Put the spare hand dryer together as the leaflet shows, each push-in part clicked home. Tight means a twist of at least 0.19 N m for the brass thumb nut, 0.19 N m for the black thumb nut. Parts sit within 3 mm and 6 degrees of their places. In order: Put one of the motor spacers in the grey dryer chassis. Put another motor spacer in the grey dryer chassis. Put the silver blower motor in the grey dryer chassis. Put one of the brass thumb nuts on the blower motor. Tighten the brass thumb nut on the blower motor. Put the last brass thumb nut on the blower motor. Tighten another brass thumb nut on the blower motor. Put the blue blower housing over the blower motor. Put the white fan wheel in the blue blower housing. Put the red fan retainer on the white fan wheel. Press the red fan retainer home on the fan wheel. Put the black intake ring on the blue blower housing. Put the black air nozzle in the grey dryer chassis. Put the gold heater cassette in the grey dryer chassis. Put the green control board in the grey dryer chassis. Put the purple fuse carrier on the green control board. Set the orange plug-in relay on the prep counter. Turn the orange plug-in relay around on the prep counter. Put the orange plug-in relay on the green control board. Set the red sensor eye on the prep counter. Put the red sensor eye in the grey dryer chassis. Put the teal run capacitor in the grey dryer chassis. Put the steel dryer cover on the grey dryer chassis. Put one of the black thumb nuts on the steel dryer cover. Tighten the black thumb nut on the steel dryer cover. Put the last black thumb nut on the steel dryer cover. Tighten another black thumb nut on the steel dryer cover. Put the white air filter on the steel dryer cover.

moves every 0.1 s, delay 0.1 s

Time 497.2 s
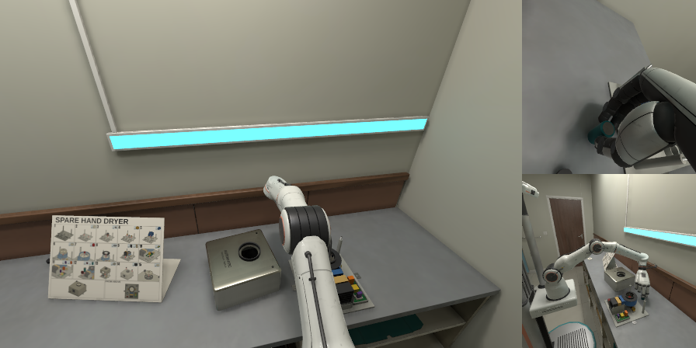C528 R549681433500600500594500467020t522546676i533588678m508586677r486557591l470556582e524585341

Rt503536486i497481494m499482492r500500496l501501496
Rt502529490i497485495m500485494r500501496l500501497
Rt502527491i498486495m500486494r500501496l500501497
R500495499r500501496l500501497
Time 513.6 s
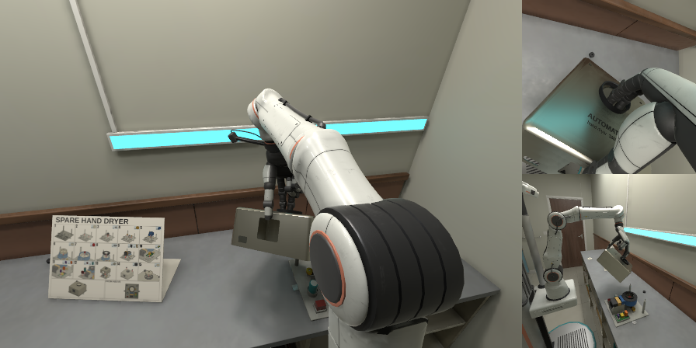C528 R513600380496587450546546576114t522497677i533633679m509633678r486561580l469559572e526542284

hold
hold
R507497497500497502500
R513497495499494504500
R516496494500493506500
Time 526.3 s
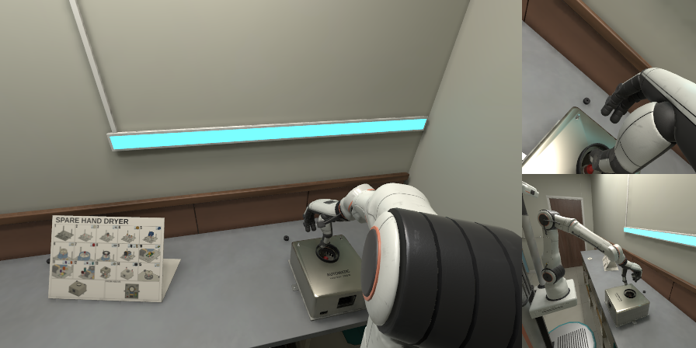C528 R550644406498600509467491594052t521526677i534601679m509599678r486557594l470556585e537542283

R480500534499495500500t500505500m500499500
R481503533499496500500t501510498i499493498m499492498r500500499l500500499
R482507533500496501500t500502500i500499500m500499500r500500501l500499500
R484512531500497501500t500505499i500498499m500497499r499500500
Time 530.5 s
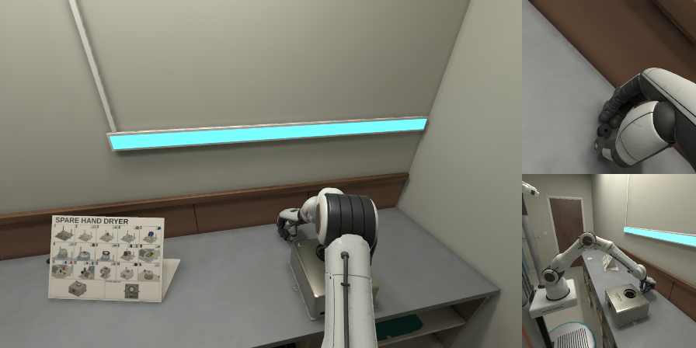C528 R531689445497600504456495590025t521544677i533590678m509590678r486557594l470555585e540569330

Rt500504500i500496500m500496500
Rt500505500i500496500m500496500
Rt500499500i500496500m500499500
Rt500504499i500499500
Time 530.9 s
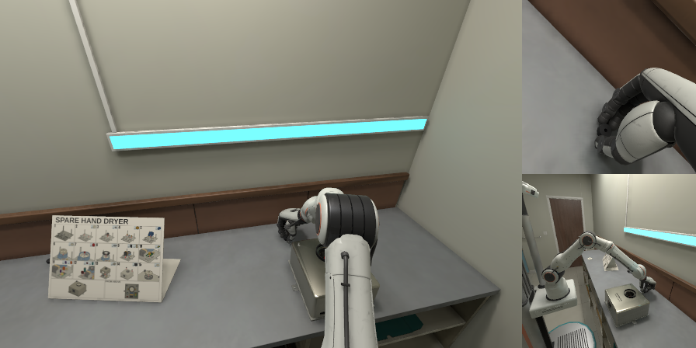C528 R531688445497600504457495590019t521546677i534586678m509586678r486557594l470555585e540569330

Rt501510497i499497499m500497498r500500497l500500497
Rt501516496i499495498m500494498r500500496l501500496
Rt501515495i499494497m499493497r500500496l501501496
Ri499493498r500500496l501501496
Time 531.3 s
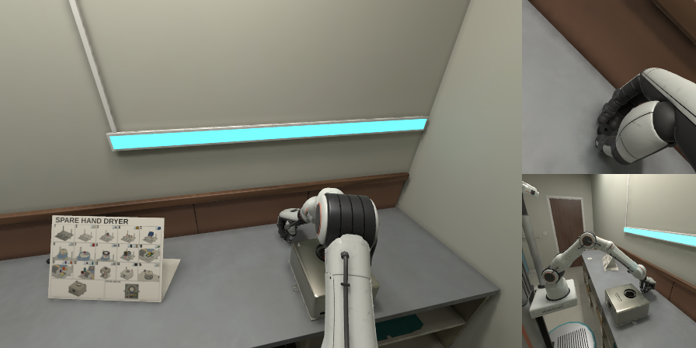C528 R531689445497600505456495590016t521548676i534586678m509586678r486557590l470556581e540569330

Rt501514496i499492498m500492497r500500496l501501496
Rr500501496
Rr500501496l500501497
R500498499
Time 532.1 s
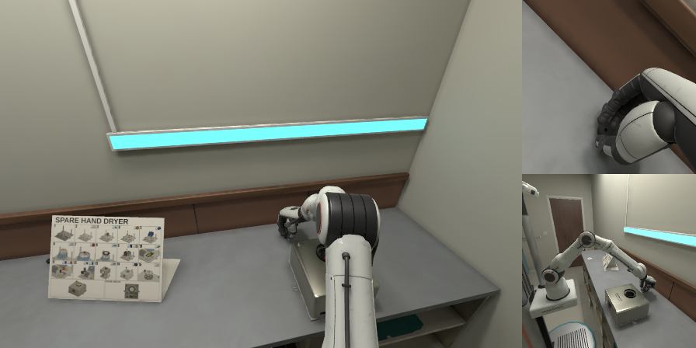C528 R531684445497600505456495590016t521548676i534585678m509586677r486558581l469558574e540568328

R527470494r499502499l500501499
R541474491
R547477490
R549478489
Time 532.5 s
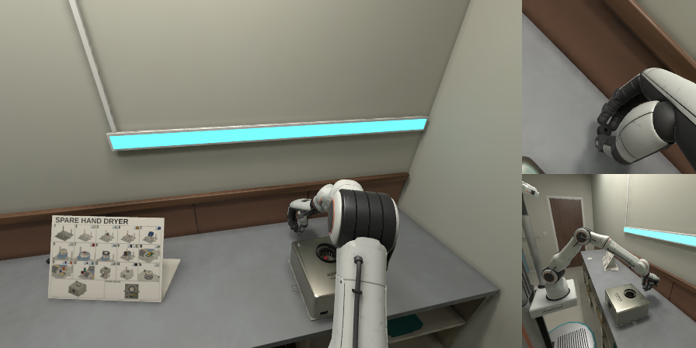C528 R545672443497600505457494590016t522548677i534585678m509586677r485560580l469559573e544563323

R548478489
R548478489
R548478490
R548478489
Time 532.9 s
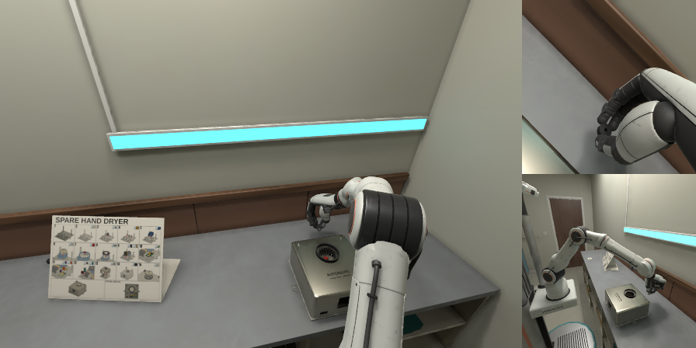C528 R566663438497600505457494590016t522548677i534585678m509585677r485560580l469559573e551561319

R547479489
R547479489
R547478490
R547478490
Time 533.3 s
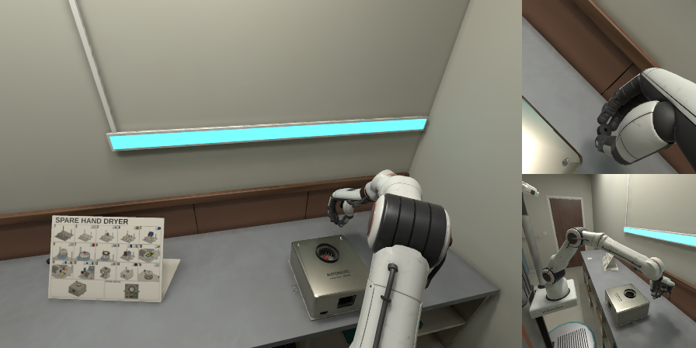C528 R587653434497600505456494590016t522548677i534585678m509585677r485560580l469559573e558562316

R546478489
R546478489
R547477490
R546480490
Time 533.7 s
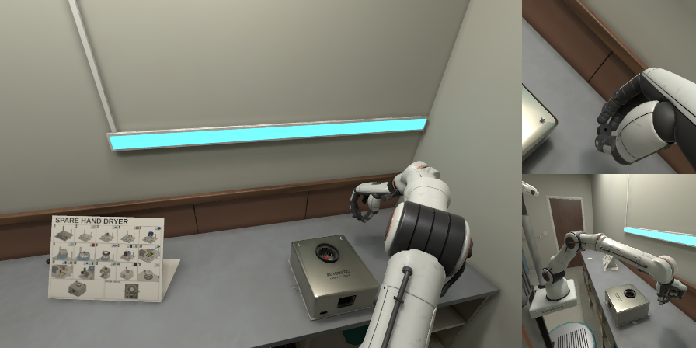C528 R607644430497600505456494590016t522548677i534585678m509585677r485560580l469559573e567566316

R544490490
R538501491
R523511494
R508515497
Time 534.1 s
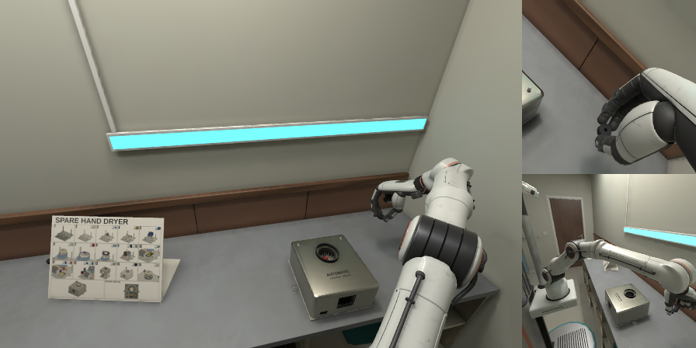C528 R626642426497600505456494590016t522548677i534585678m509585677r485560580l469559573e578577318

R500510499
R499503499
hold
hold
hold
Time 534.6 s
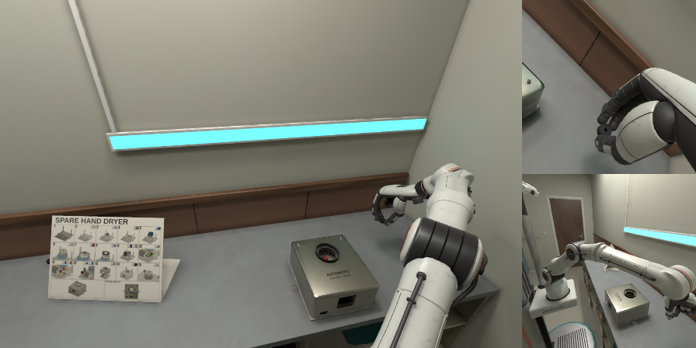C528 R627645426497600505456495590016t522548677i534585678m509585677r485560580l469559573e579577318

hold
hold
R498498498
hold
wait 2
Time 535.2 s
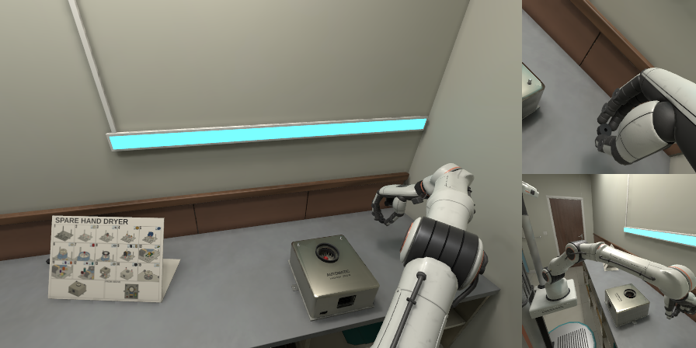C528 R626645425497600505456495590016t522548677i534585678m509585677r485560580l469559573e578576318

hold
B500505500
B501515500
B501526500
R497498499 B501536500
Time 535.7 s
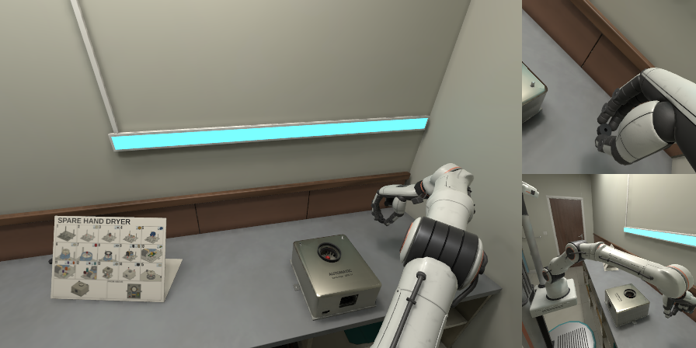C528 R626645425497600504456495590016t522548677i534585678m509585677r485560580l469559573e577576317

B501544500
B502552500
B502557500
B502562500
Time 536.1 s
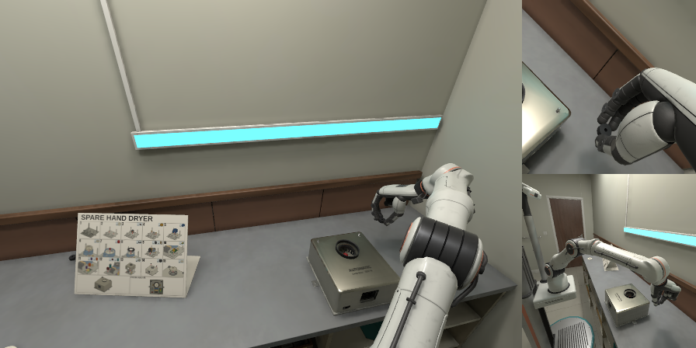C528 R626645425497600505456495590016t522548677i534585678m509585677r485560580l469559573e581576318

B503565501
B503566501
B502565500
B502563500
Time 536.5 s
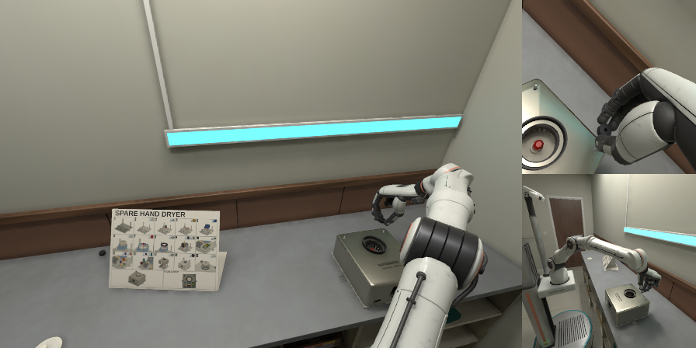C528 R626645425498600505456495590016t522548677i534585678m509585677r485560580l469559573e579577318

B502561500
B502554500
B502547500
B502539500
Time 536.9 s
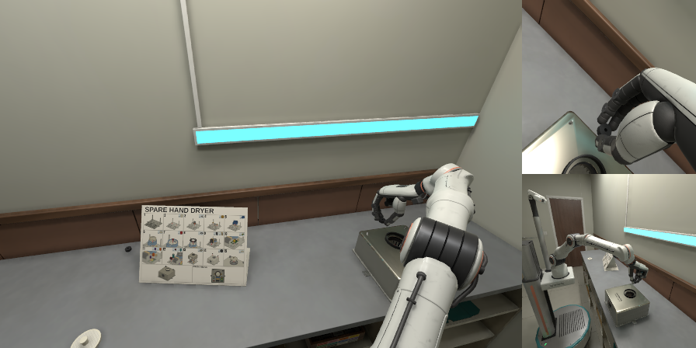C528 R627645426498600505457495590016t522548677i534585678m509585677r485560580l469559573e582577319

B501531500
B500520500
B500509500
hold
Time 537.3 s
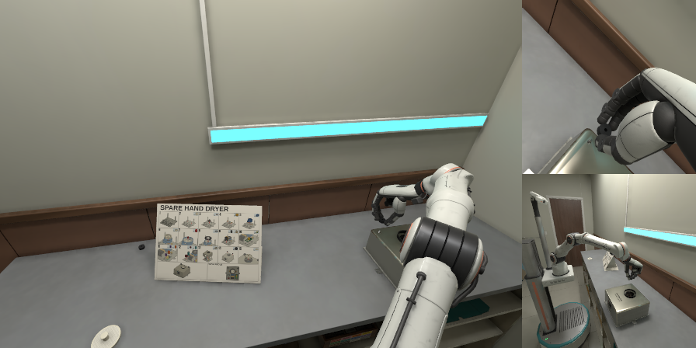C528 R627645426498600505457495590016t522548677i534585678m509585677r485560580l469559573e580576318

hold
hold
hold
R498504499
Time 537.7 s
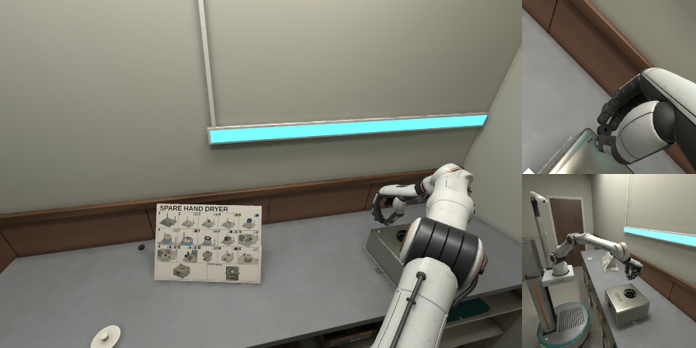C528 R626645425497600505457495590016t522548677i534585678m509585677r485560580l469559573e578577318

R498509499
R498511499t503515496i498492497m499494498r500501499
R499508499
R499504499
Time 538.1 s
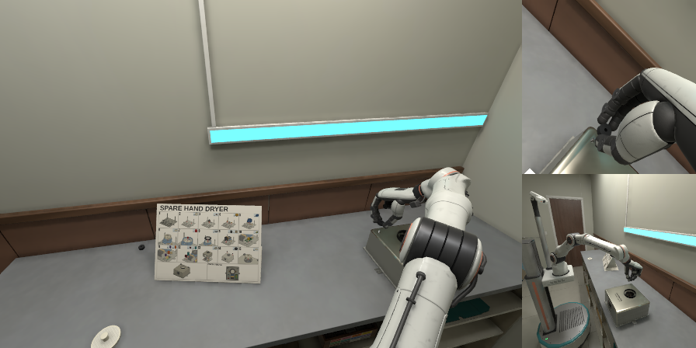C528 R626650426497600504456495590016t522548677i534585678m509585678r486561580l469559572e579577318

hold
hold
hold
hold
R501506498
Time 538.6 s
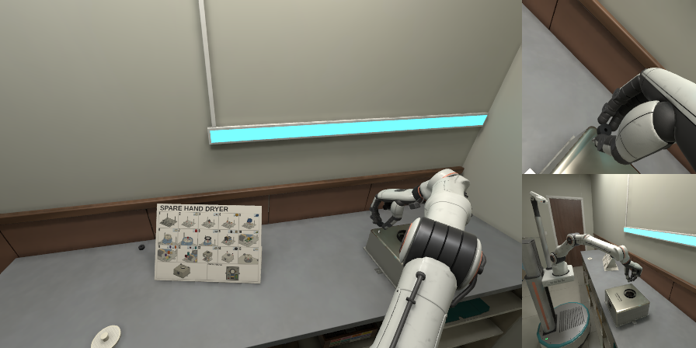C528 R626650426497600505456495590016t522548677i534585678m509585678r486561580l469559572e579577318

R502512497
R501512497
R500508498t501514496
R500506498
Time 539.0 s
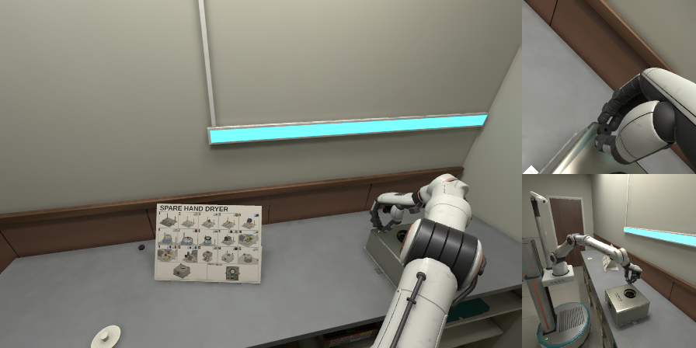C528 R627655425497600505457495590016t522548677i534585678m509585678r486561580l469559572e579578318

R500506498
R499506499
R499506499
R499503499
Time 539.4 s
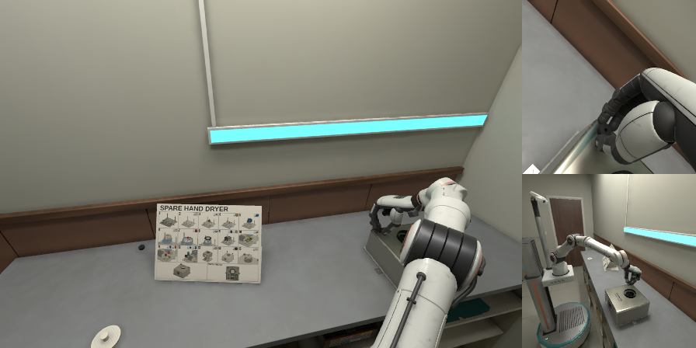C528 R627658425497600505456495590016t522548677i534585678m509585678r486561580l469559572e580579319

R499502498500500499500
hold
hold
Rt501511497i499494498m500495498
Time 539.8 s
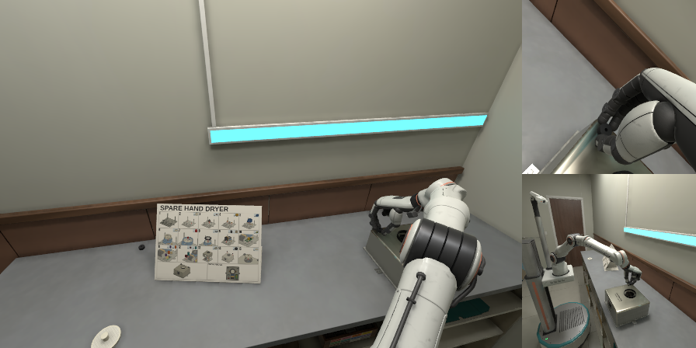C528 R627658425498600505456495590016t522548677i534586678m509585678r486561580l469559572e579578319

Rt500504499i500498499m500498499
Rt500499500i500501500m500501500
Rt500499500i500501500m500501500
Rt500498500i500502500m500502500
Rt500498500i500502500m500502500
Rt500493500i500505500m500506500r500499502l500499502
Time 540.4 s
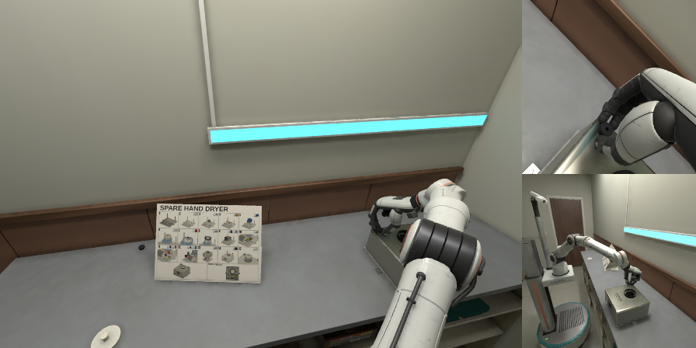C528 R627659425498600505456495590021t522546677i534588678m509588678r486561580l469559572e579578319

Rt500489500i500508500m500509500r500496505l500500504
Rt500489500i500506500m500506500r500497509l500499505
Rt499492500r500500506l502497508
R499498500t499495500r500500504
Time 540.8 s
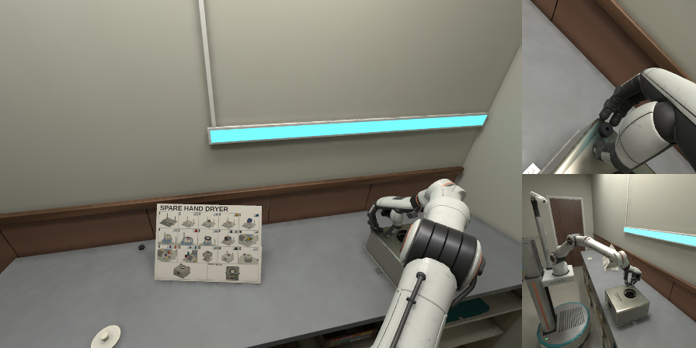C528 R627659425498600504456495590040t522535676i534596678m509596678r486558588l469557579e579578319

R498498502r500500503l500499503
R496497504t500502500r500500503l500500503
R496497505499500500500t500504500r500500503
R496497504t500504500r500500503
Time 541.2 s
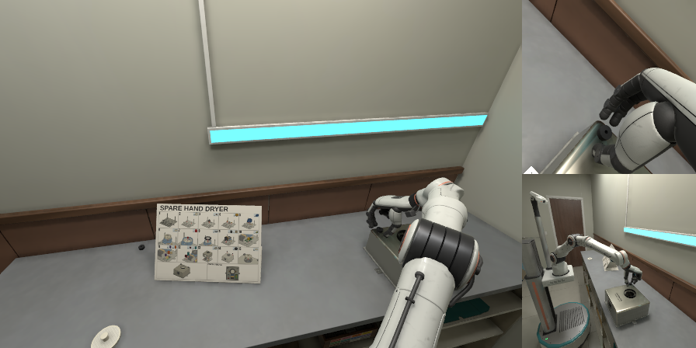C528 R626658427498600504456495590041t521533677i534596678m509596678r486558591l469556583e579579319

R493498503499500499500
R491498503
R490498503t501502500l501499500
R490498502t502505499
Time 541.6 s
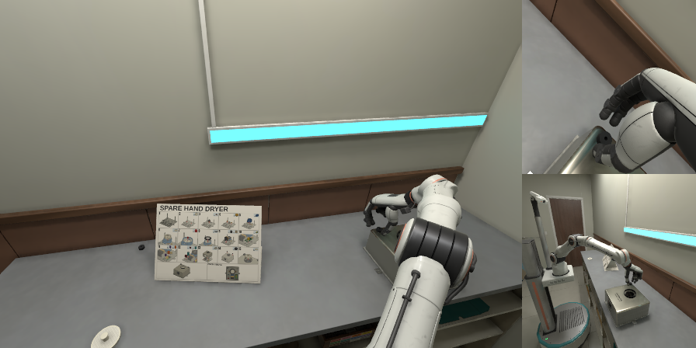C528 R624658428499600503456497590042t520532677i534596678m509596678r486557593l469556584e578579321

R490498502t502507499
R491499503t502509499
R493499505t501511498
R494498506t500512498
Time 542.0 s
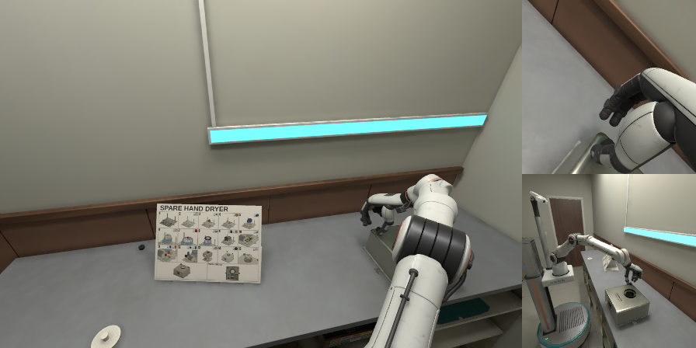C528 R620658430499600502457497590043t524532677i534596678m509596678r486557593l470555584e576578321

R495498507t498512498
R497499507t496510498
R499499506
R501499506t495501500
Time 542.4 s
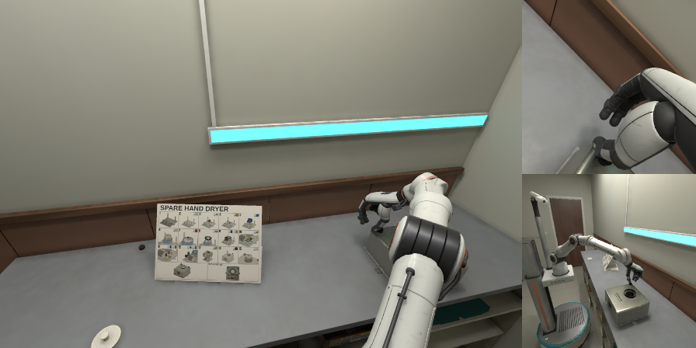C528 R619658433499600502457497590030t524544675i534596678m509596678r486557593l470555584e576580323

R503499506t495498501
R504499505t496496501
R504499503t497494501
R505499502t497493501
